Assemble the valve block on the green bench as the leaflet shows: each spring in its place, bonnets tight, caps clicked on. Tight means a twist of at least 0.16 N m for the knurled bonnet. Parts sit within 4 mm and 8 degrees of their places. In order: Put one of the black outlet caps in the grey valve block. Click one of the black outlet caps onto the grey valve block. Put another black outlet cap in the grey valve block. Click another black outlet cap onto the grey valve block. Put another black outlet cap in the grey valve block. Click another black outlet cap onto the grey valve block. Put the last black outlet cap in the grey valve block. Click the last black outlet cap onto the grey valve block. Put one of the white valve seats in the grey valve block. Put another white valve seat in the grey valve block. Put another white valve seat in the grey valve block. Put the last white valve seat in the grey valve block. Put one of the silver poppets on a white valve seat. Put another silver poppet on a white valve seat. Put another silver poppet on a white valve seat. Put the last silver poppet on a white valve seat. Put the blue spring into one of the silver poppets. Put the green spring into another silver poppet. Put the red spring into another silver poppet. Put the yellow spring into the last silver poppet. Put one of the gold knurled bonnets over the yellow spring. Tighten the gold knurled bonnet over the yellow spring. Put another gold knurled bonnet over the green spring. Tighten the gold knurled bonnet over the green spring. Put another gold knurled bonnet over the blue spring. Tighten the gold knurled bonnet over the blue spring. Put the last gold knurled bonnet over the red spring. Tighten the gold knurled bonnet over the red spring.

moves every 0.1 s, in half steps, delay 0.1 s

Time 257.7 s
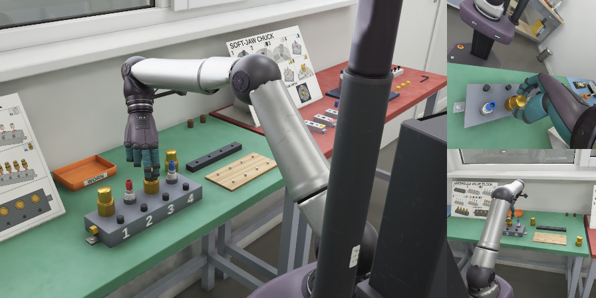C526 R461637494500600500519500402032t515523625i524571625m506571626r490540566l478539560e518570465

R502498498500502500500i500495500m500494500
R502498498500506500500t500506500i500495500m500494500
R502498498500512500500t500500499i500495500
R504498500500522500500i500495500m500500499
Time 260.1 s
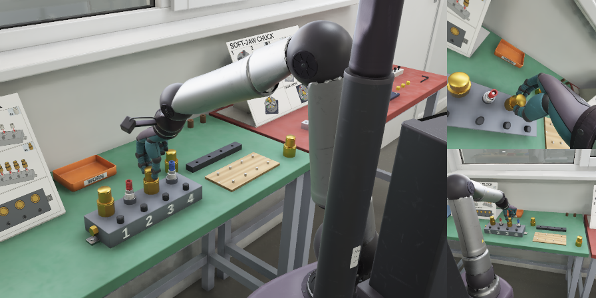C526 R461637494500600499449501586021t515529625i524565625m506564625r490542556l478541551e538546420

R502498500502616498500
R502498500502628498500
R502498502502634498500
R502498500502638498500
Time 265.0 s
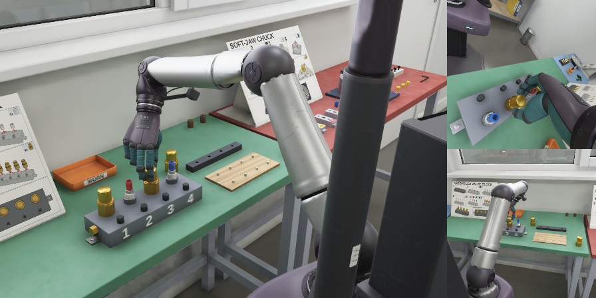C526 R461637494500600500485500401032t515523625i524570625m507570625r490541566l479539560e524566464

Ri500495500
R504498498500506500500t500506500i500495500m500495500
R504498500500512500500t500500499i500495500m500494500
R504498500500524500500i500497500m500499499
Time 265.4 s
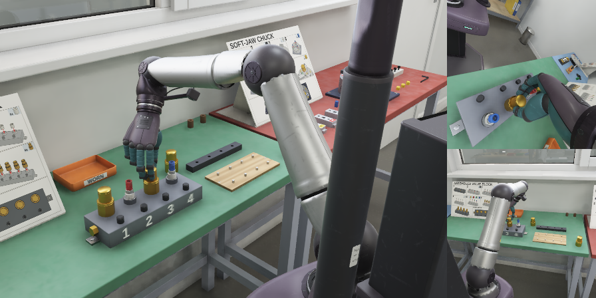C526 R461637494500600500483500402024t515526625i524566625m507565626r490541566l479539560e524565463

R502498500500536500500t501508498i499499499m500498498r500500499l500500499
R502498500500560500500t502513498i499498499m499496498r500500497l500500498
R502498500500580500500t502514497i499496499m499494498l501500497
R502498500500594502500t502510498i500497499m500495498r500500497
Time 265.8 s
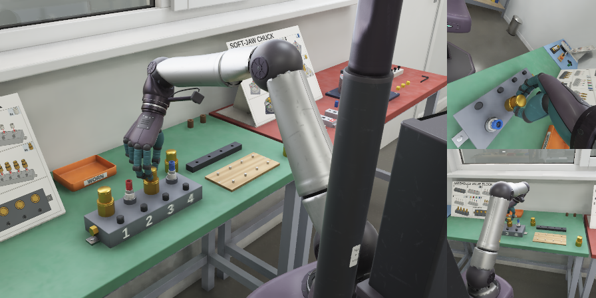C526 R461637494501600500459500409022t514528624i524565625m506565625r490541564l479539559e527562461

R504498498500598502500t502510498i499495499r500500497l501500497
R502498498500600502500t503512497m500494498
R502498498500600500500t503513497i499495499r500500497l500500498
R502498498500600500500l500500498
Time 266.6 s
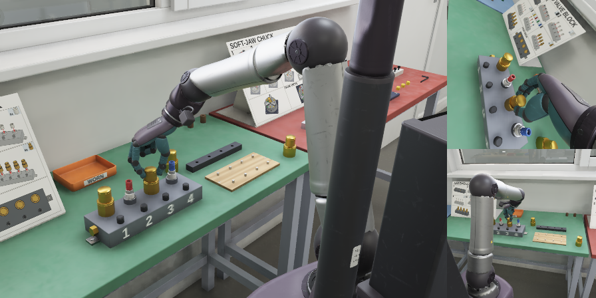C526 R461637494500600500400500493022t514528624i524565625m506565625r490540558l479540553e541548440

R502498500500502500500t504511497l500501499
Rt503509498i499496499m500495499r500501499
Rr500502499l500501499
R502498498500506500500t503514496i499494498m500494497
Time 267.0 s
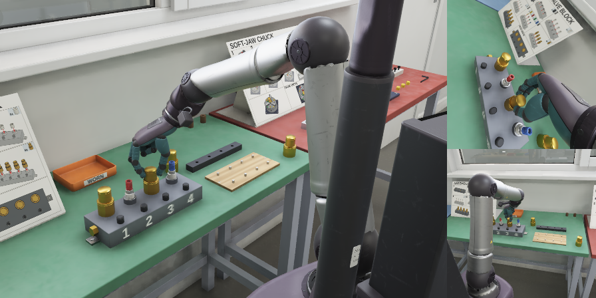C526 R461637494500600500400500495022t515528624i524565625m506565626r490541557l478541552e541548439

R502498498500518500500t503517495i499492497m500492496
R502498498500532500500t503518495
R502498498500544500500i498491498m499491497
R502498498502554500500t504518495i498492498
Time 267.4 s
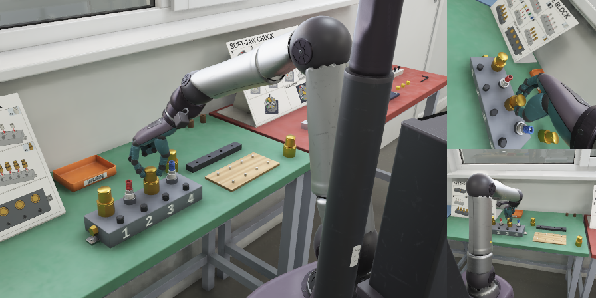C526 R461637494500600499400500507021t514529624i524565625m507565625r490543556l478541551e542547437

R502498500502560500500
R502498500502560500500t506520494i498490497m500490496
R502498500500560500500t507522493i498489497m500489496
R502498500500562500500t508525491i498488496m500488495
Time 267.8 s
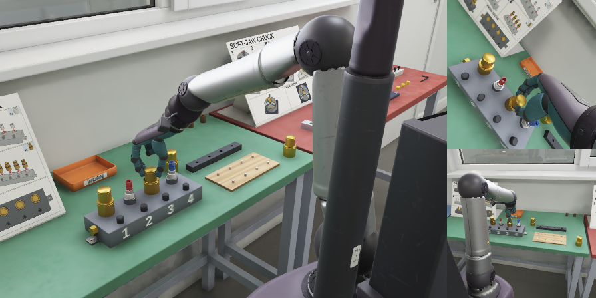C526 R461637494500600500408500540020t512529624i524564625m506565625r490543556l478541551e543546431

R502498500500562500500t509525492
R502498500500562500500
R504498500500562500500t512525492m499487495
R504498502502552500500e474504462
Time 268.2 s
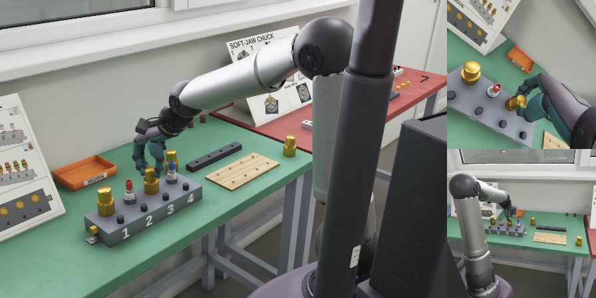C526 R461637493500600499428501569019t509530624i525563625m507565625r490543556l478541551e541545424

R504498502502534500500
Rt515524491
R502498500500500500500
hold
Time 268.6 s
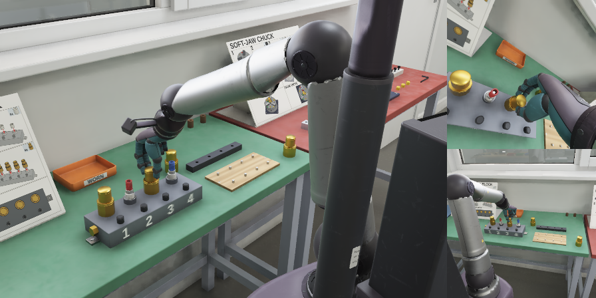C526 R461637494501600500442500581019t511530624i525564625m506563625r490543556l478541551e538546420

hold
R498498496
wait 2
R498498496500512502500t513525492i497486496m499490496
R500498498500530502500
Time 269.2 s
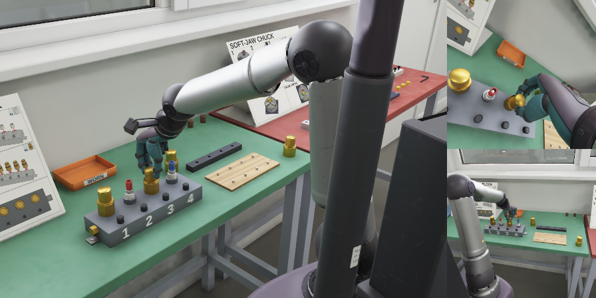C526 R462637494500600500440500580019t513530624i525565625m506563625r490543556l478541551e538545420

R500498498500534502500
R498498498500524500500
R498498498
Rt515525491i497485495
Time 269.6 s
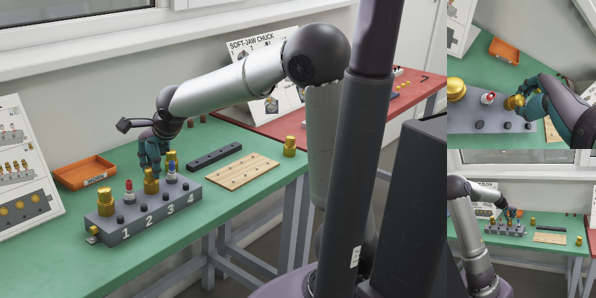C526 R462637494500600501453500588018t512530624i525565625m505561625r490543556l478541551e536546418

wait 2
Rt511518495i497489497m500495498
R498496496t503505499i499497499m500499499
R498492496t500499500i500501500m500501500
R498486496t501497500i500503500m500503500
R498478498t501494500i500505500m500505500
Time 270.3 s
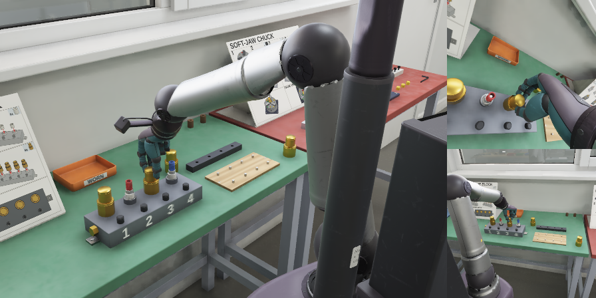C526 R462637494500600500454500589022t511528625i525566626m505563625r490543556l478541551e536546417

R500476498t503492500i499508500m500510500r500497503l501498503
R502480500t503494500i499504500m501509500r500498506l501498505
Rt502498500m501505501r500499505
Rt501501500m501500501r500500503
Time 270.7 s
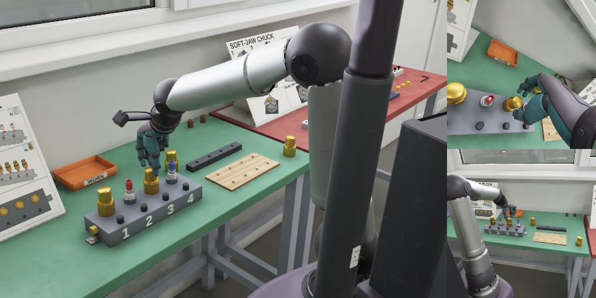C526 R461633494500600500454500589038t514520625i524573626m506573625r490540560l479539555e537546417

Rt501501500m500499500r500500502l500500502
Rr500500502
Rr500500502l500500502
R506494500t500498500i500502500m500502500r500500502l500500502
R512482506r500500502
R530476520m500502500r500500502
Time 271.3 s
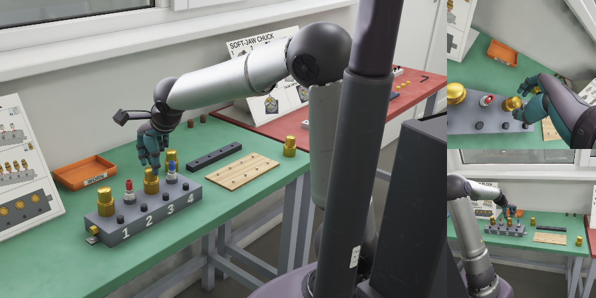C526 R462633494500600500454500589038t515520625i524574626m506573625r490540565l478539559e538546417

R554478540500498500500
R580486558500494500500l501500501
R598492570500490500500
R606494576500488502500
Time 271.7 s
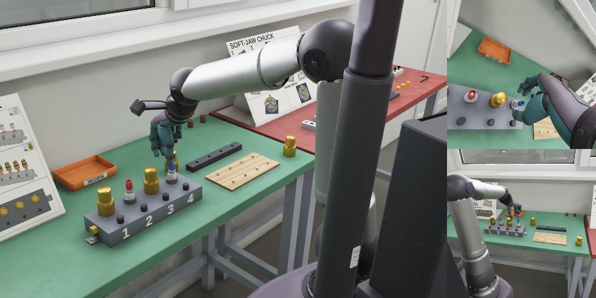C526 R471630501500600500452500588040t515519625i524574626m506575625r490540566l479539559e542545418

R608496578500486500500
R608496580500484500500
R608498580500482500500
R608498580500482500500
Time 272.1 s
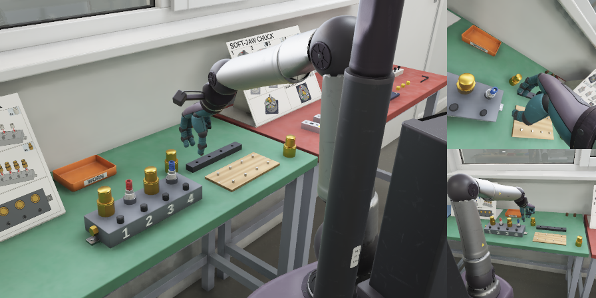C526 R489629515500600500445500583040t515519625i524574626m506575625r490540566l479539560e547544422

R608500578502480500500
R608500578502480500500
R608502578502480500500
R608502580500480500500
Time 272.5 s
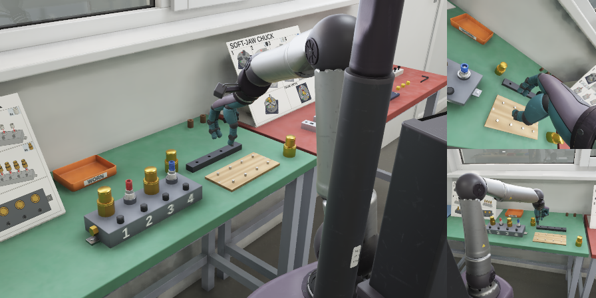C526 R507629528500600500436500577040t515519625i524574626m506575625r490540566l479539560e547545429

R608504580500480500500e490520578
R608506578500480500500e494524584
R608506578502482500500e502530590
R608508578500482500500e512534594
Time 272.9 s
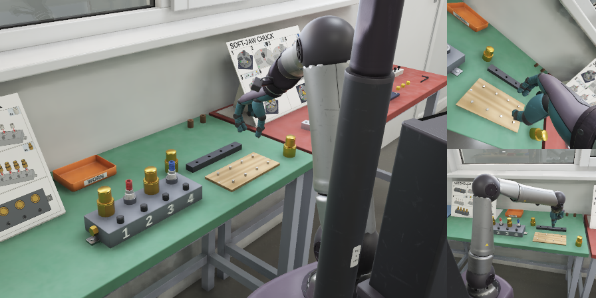C526 R525630542500600500427501569040t515519625i524574626m506575625r490540566l479539560e545548441

R608510578500484502500e520540596
R606514576500486502500
R606518576500488500500
R594524568502490500500
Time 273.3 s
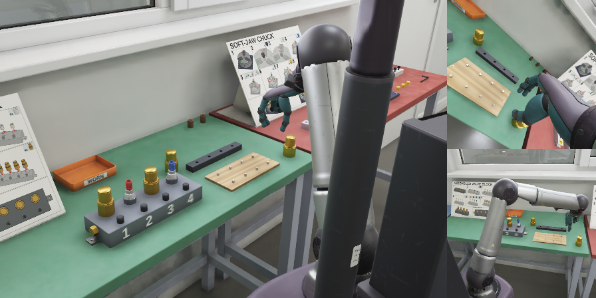C526 R543632556500600500421500562040t515519625i524574626m506575625r490540566l479539560e548554458

R576532554
R548532534
R524522516
R508512504
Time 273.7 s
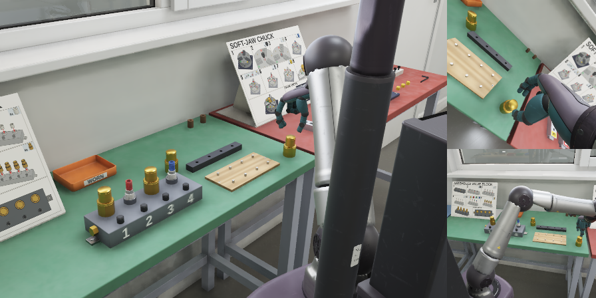C526 R555637565500600500419500559040t515519625i524574626m506575625r490540566l479539560e554562470

R502504500
hold
R500500498
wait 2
R500498498
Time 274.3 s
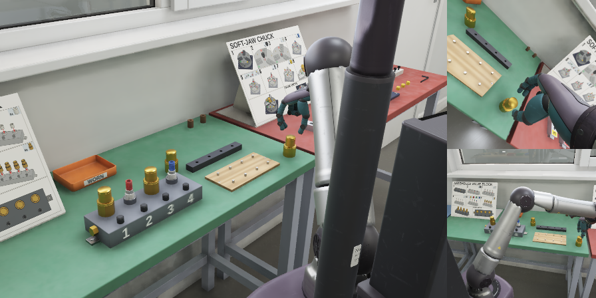C526 R556639565500600500419500559040t515519625i524574626m506575625r490540566l479539560e554563472

hold
hold
hold
hold
R498498496
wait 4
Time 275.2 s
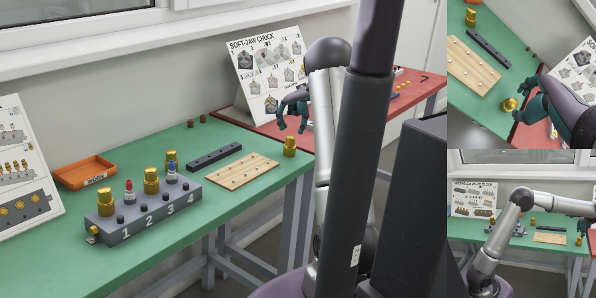C526 R555639565500600500419500559040t515519625i524574626m506575625r490540566l479539560e554563471

R500508498
R500520496
R500532496
R500538496
R500536498
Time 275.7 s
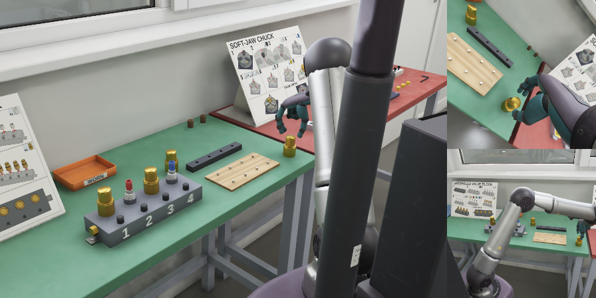C526 R555642565500600500419500559040t515519625i524574626m506575625r490540566l479539560e554563472

R500528498
R500516498
hold
hold
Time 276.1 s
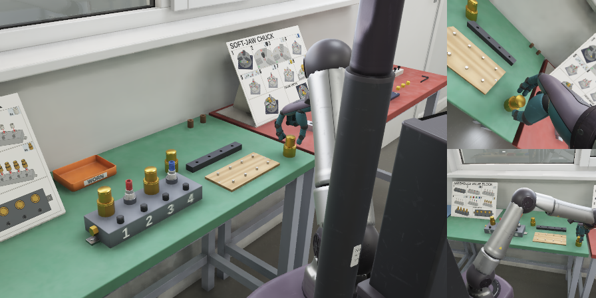C526 R555647565500600500419500559040t515519625i524574626m506575625r490540566l479539560e555564473

hold
Rt500506500i500494500m500495500
hold
Rt500505500i500494500m500495500
Rt500505500i500494500m500495500
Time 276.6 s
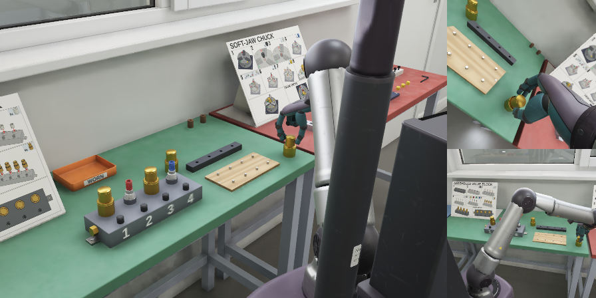C526 R555647565500600500419500559031t515524625i524569626m506570625r490540566l479539560e555564473

Rt500505500i500494500m500495500
Rt500500499i500494500m500495500
Rt500499499i500499499m500495500
R500500498t501505499i499496499m500499499
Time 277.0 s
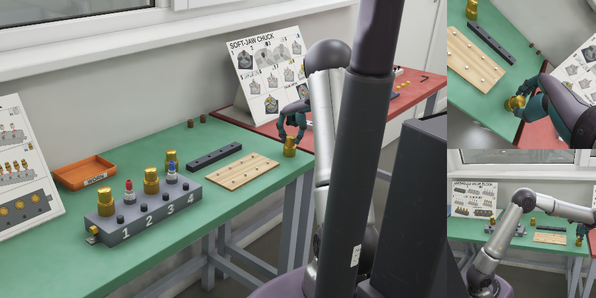C526 R555647565500600500419500559025t515525625i524564626m506565626r490540566l479539560e555564473

Rt501513498i499495499m500498499r500500498l500500498
Rt502519496i499492498m500496498r500500497
Rm500494498l500500497
R500494500i499490497r500500497
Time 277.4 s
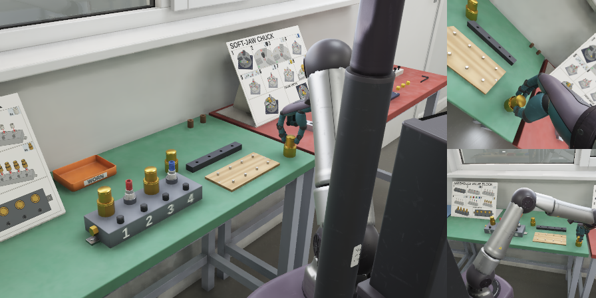C526 R555647565500600500419500559022t515528624i524564626m506565625r490540564l479539558e555564473

R500484500i498490497r500500497l501501497
R500466498r500500497
R496444494500498500500e490488486
R478426482500492500500t502518495i498489497m500493497r500500497l500500498
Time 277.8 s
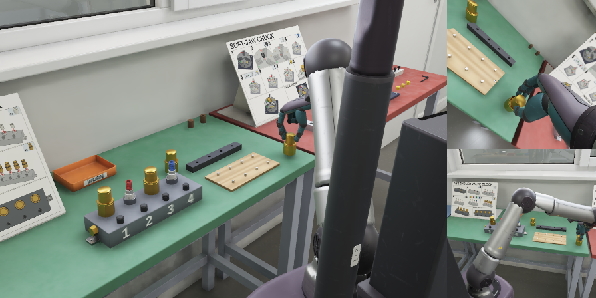C526 R555644565500600500419500559022t515528624i524564626m506564625r490540561l479540555e555564473

R454416468500480500500l500500498
R430416448500468500500r500501497l500500498
R412426436500456500500l500501498
R400442426500448500500
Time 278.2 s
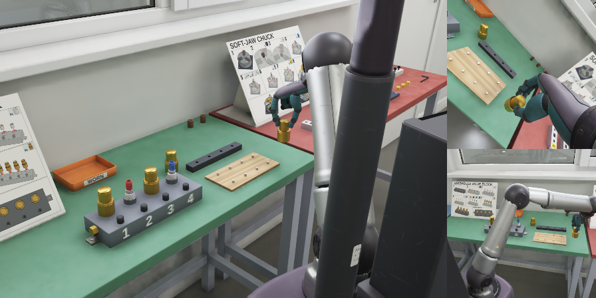C526 R547631559500600500412500548022t515528624i524564626m506564625r491541557l479540552e552560467

R394454424500440500500r499501499
R392462422498436500500
R392468422498434500500
R394474422498432500500r500502499l500501500e474496486
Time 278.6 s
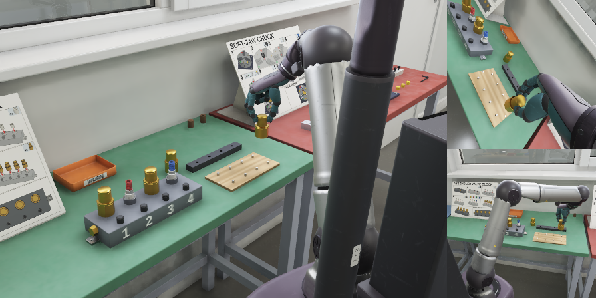C526 R529623546500600500401500515022t515528624i524564626m506564625r490542556l479541551e550555460

R394476422500432500500e472500490
R396480424500430500500e470502494
R394484422500432502500e470504496
R392488422498432500500
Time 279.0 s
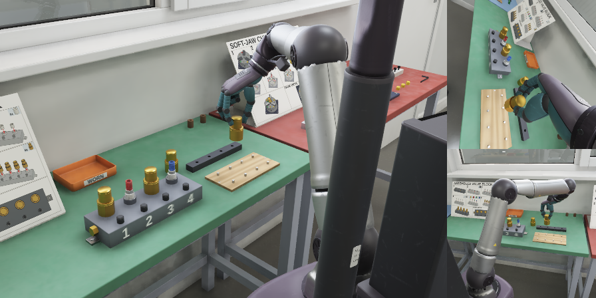C526 R511620533501600501403501475022t515528624i524564626m506564625r490543556l478542551e545555457

R390490420498434500500
R388492418500438500500
R390492418500444502500
R392496420500452502500
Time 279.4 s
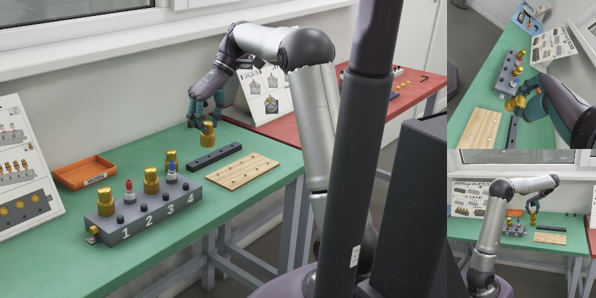C526 R492618520500600500420501440022t515528624i524564626m506564625r490543556l478542551e540556457

R400500428498460500500
R418506440498474500500
R440512454
R468512474
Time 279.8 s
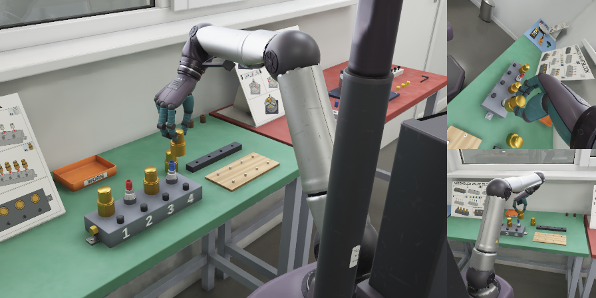C526 R475619508500600500435500424022t515528624i524564626m506564625r490543556l478542551e534557456

R486510488
hold
R502502498
hold
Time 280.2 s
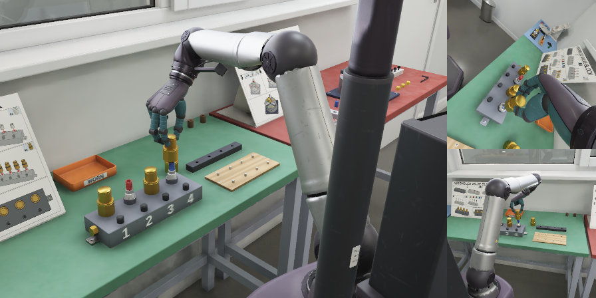C526 R472621506500600500436500423022t515528624i524564626m506564625r490543556l478542551e532557455

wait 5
R504498500
hold
hold
R502512500498500498500
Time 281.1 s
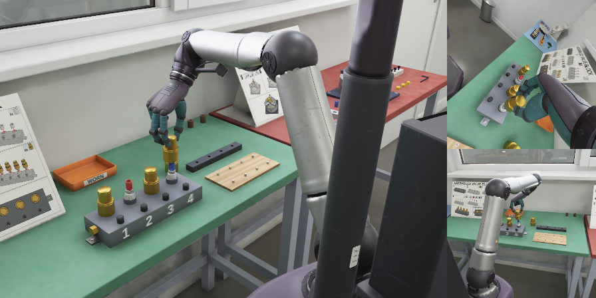C526 R472621506500600500436500424022t515528624i524564626m506564625r490543556l478542551e532557455

R502528500
R502546500496500498500
R502550500
R502544498e488508506
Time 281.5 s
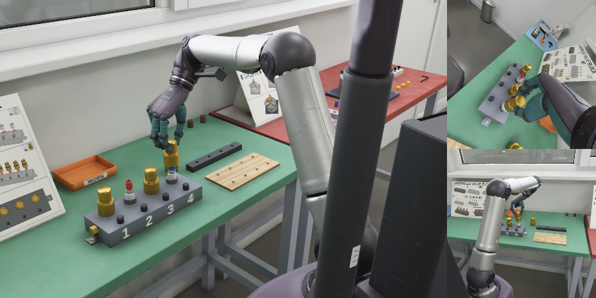C526 R472625506501600498436500423022t515528624i524564626m506564625r490543556l478542551e532558457

R502534498
R502522498502504500500
R502514500500508500500
R504508500500524500500
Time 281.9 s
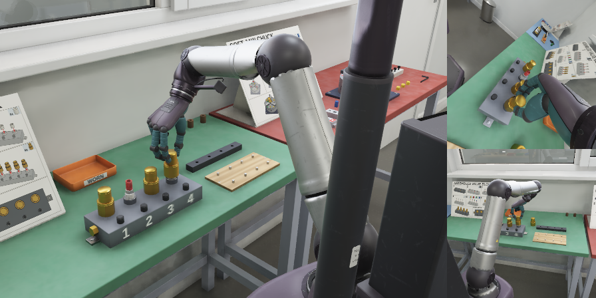C526 R472632506501600498435499424022t515528624i524564626m506564625r490543556l478542551e530559457

R504504500500544500500
R504502500502572500500t503518495
R502500500502596500500
R504500500500610500500
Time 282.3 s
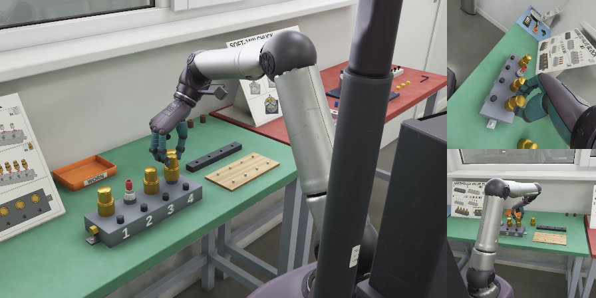C526 R472634506501600498420500440022t515528625i524564626m506564625r490543556l478542551e533556454

R504502500500614502500
R504504500500602502500
R504506500502584502500
R504504500502568500500
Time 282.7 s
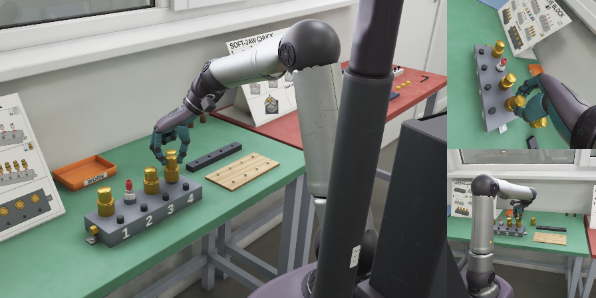C526 R472635506500600497400500500022t515528625i524564626m506564625r490543556l478542551e539549440

R504502500502560500500
R504500500502564500500
R504500500500574500500
R504500498500580498500
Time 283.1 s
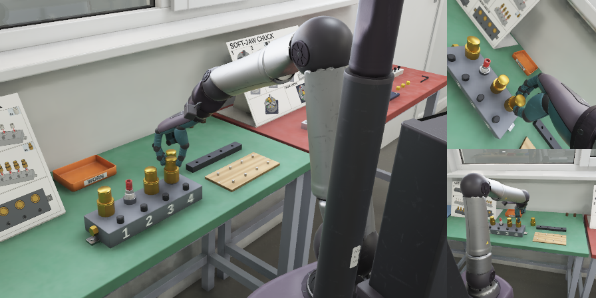C526 R472636506498600498408499539022t516528625i524565626m507564625r490543556l478542551e542546432

R504500498500582500500e484496448
R504500498502580500500
R504500498502580500500
R502500500500584500500
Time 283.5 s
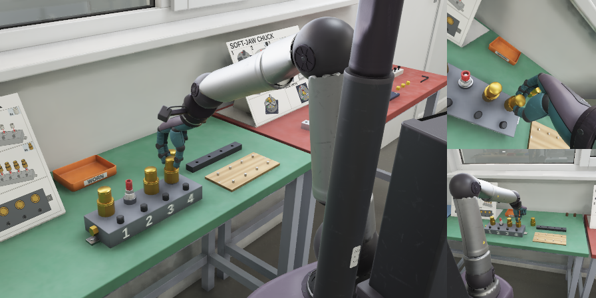C526 R472636506498600498436500577021t516528625i524565626m507564625r490543556l478542551e540545423

R504500500500590500500
R504500500500598500500e396538430
R504498500502608498500
R502498500502618498500
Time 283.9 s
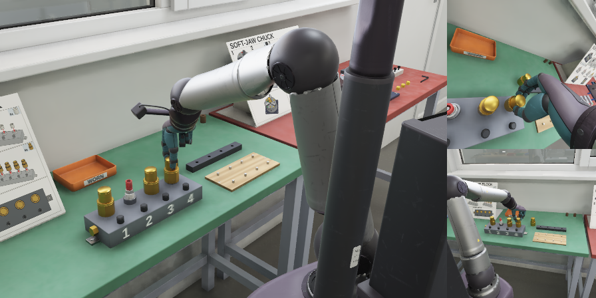C526 R473636506497600499481500598021t516528625i524564626m507564625r490543556l478542551e529548413

R502498500500624498500
R502500500500626500500
R502500498500626500500
R502500498498626500500t502519494m499495498
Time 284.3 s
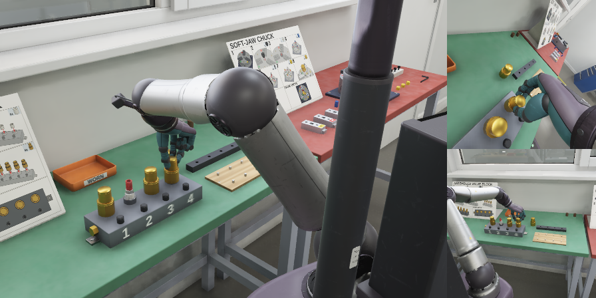C526 R472636506497600502549499587022t515527625i524563626m507563625r490543556l478542551e506561405

R502500498498626500500
R502500500496626500500
R502500498496624500500
R504500498496610500500
